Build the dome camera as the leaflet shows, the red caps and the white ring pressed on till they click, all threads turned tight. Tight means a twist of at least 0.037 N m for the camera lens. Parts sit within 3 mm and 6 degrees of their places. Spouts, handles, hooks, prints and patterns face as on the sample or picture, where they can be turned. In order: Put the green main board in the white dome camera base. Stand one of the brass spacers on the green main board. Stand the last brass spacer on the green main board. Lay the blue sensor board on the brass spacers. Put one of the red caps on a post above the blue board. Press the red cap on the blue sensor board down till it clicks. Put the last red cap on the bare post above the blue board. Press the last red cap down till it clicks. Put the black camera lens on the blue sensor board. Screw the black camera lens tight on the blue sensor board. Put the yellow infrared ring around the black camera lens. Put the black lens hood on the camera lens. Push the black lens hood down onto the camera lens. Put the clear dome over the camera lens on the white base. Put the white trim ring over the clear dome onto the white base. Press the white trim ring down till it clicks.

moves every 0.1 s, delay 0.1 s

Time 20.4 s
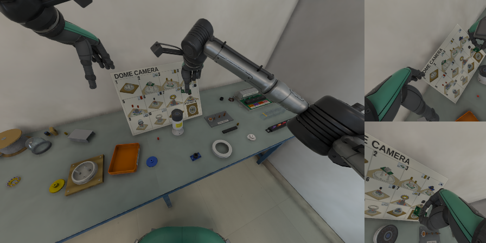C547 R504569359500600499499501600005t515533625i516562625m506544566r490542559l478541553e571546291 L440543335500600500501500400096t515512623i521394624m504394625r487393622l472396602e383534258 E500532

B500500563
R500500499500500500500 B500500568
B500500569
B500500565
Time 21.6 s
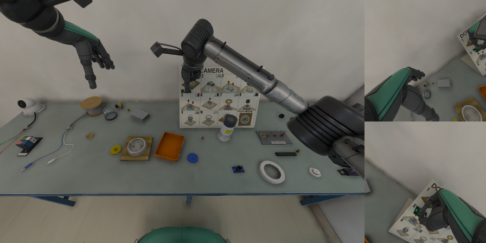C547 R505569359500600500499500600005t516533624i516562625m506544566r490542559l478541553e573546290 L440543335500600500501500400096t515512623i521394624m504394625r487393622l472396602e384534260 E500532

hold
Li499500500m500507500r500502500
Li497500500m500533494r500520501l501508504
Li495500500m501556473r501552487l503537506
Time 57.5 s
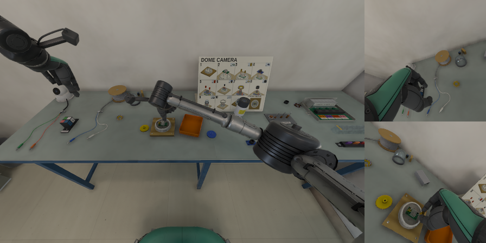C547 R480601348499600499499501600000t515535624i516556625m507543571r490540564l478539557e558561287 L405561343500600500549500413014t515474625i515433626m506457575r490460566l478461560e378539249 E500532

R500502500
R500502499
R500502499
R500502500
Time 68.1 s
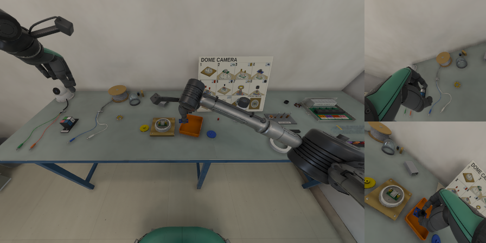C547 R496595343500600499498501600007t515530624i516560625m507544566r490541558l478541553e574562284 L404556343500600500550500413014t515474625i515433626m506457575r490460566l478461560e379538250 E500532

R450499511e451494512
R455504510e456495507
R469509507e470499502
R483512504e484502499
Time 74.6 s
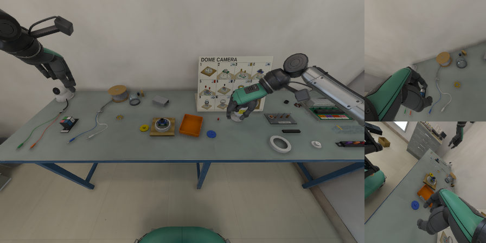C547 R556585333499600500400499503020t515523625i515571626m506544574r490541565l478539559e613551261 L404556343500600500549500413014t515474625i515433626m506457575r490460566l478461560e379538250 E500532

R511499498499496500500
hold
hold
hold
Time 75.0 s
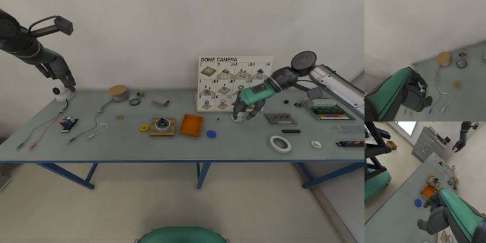C547 R558585333499600499400499499020t515523625i515571626m506544574r490541565l478539559e613551261 L404556343500600500549500413014t515474625i515433626m506457575r490460566l478461560e379538250 E500532

B502496500
B504489500
B507481500
R503501501500500500500 B510474500
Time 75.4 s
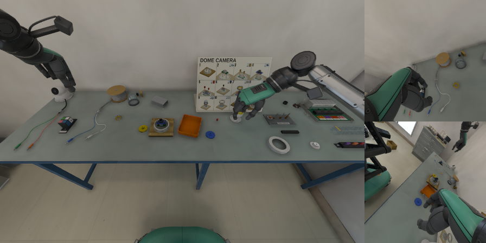C547 R559584333500600499400500499020t515523625i515571626m506544574r490541565l478539559e614551262 L405556343500600500549500413014t515474625i515433626m506457575r490460566l478461560e380538251 E500532

B513467500
R501501500 B516461500
B518455500
B520449500
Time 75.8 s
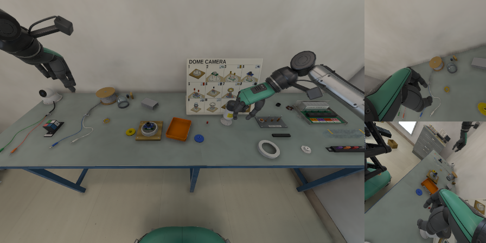C547 R559585333500600499400500499020t515523625i515571626m506544574r490541565l478539559e614551261 L405556343500600500549500413014t515474625i515433626m506457575r490460566l478461560e379538251 E500532

B521444500
B523440499
B524438499
B526436500
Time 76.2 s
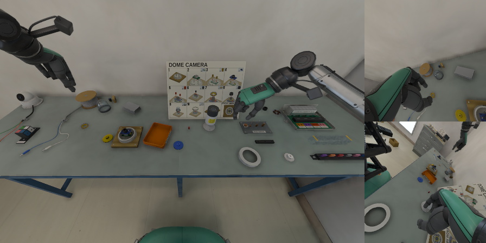C547 R558585333500600499400500499020t515523625i515571626m506544574r490541565l478539559e613551261 L404556343500600500549500413014t515474625i515433626m506457575r490460566l478461560e379538251 E500532

B526434500
B526433500
B526434500
B525435500
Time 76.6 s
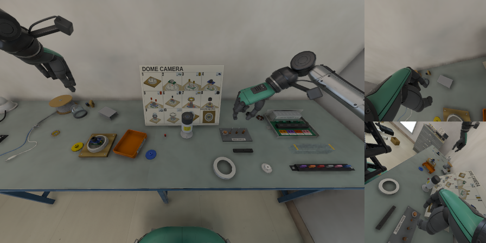C547 R558585333500600499400500499020t515523625i515571626m506544574r490541565l478539559e613551261 L404556343500600500549500413014t515474625i515433626m506457575r490460566l478461560e379538251 E500532

B524438499
B523441499
B522445500
B520450500
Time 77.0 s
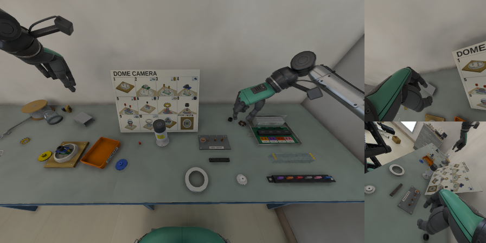C547 R558585332500600499400500499020t515523625i515571626m506544574r490541565l478539559e613551261 L404556343500600500549500413014t515474625i515433626m506457575r490460566l478461560e379538250 E500532

B518455500
B515461500
B512468500
B510475500
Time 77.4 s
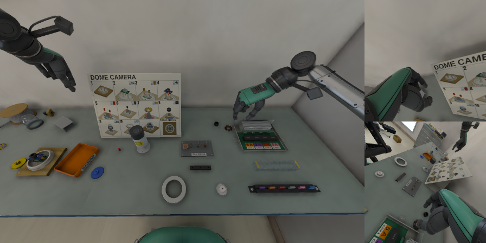C547 R558585332499600499400499499020t515523625i515571626m506544574r490541565l478539559e612551261 L404556343500600500549500413014t515474625i515433626m506457575r490460566l478461560e378538250 E500532

B507482500
B504490500
hold
hold
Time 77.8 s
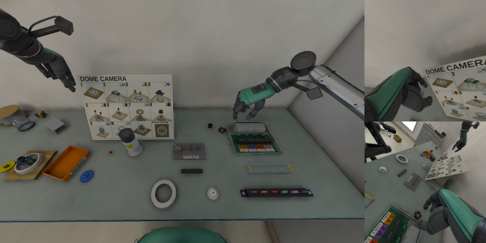C547 R558585332499600499400499499020t515523625i515571626m506544574r490541565l478539559e612551261 L404556343500600500549500413014t515474625i515433626m506457575r490460566l478461560e378538250 E500532

hold
hold
hold
hold
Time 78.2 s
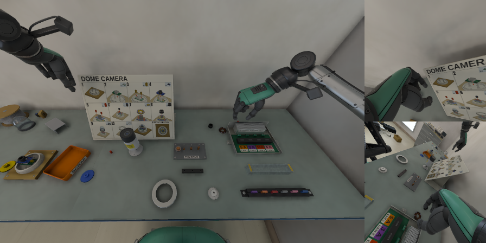C547 R558585333500600499400500499020t515523625i515571626m506544574r490541565l478539559e613551261 L404556343500600500549500413014t515474625i515433626m506457575r490460566l478461560e379538250 E500532

hold
hold
R504502506t500505500i500495500
R508506514
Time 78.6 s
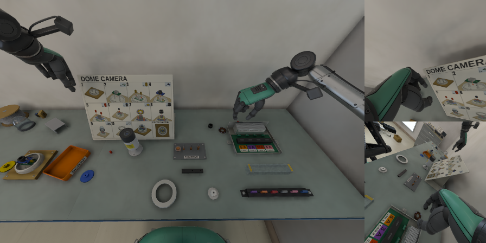C547 R559585334500600499400500499018t515523625i515570626m506544574r490541565l478539559e613551262 L404556343500600500549500413014t515474625i515433626m506457575r490460566l478461560e379538251 E500532

R513510523t500505500i500494500
R516514530i500497499
R518518533t500506498i501493498m500500498r500500498l501501499
R518522532501500499500t500501500i500498500m500500501r500499501l500501500
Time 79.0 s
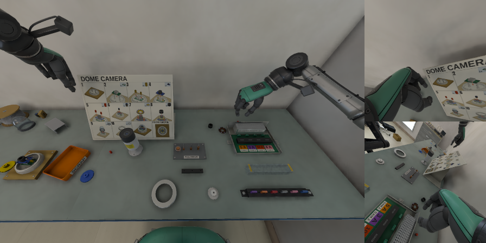C547 R565591345499600499400499499010t515529624i516564625m506544574r490541565l479539559e606552269 L404556343500600500549500413014t515474625i515433626m506457575r490460566l478461560e379538250 E500532

R515526526t500504499i500496499m500500499r500500499l500501499
R510528518t500503499i500496499m500500497r500500497l500500498
R506523510t500499500i500502500m500500501r500500501l501500501
R503516504m500500502
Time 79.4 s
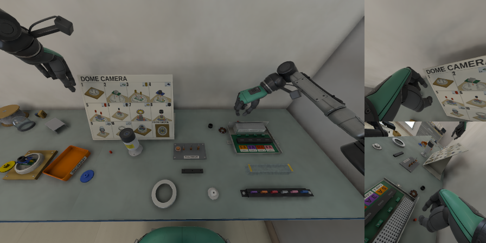C547 R570602354500600499400500499004t516533623i516560624m506544572r490540563l479539558e598554276 L404556343500600500549500413014t515474625i515433626m506457575r490460566l478461560e379538250 E500532

R501508501m500500502r500500502l500500502
Ri499502501m500500501r500500501
hold
hold
hold
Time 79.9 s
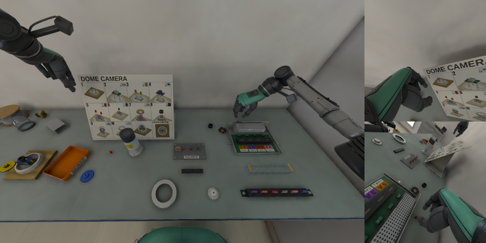C547 R570604354500600500400500499009t515530624i515564626m506543575r490540566l478539560e597554276 L404556343500600500549500413014t515474625i515433626m506457575r490460566l478461560e379538250 E500532

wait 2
R502507501
R503514503
R502518503
R502517502
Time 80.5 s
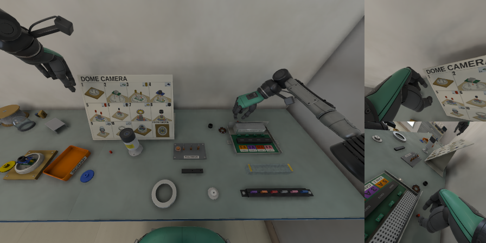C547 R571609355500600500400500499009t515530624i515564626m506543575r490540566l478539560e595555277 L404556343500600500549500413014t515474625i515433626m506457575r490460566l478461560e379538250 E500532

R501515500
R500511499
R500506499
hold
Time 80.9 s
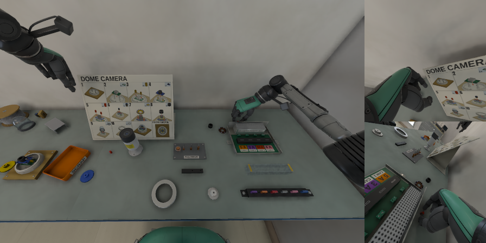C547 R571614355500600500400500499009t515530624i515564626m506543575r490540566l478539560e594557277 L404556343500600500549500413014t515474625i515433626m506457575r490460566l478461560e379538250 E500532

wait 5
Rt500504501i501494500
R500499501501501501500
Rt500504500i501494500
R500500500500500500500t500506500i501494500
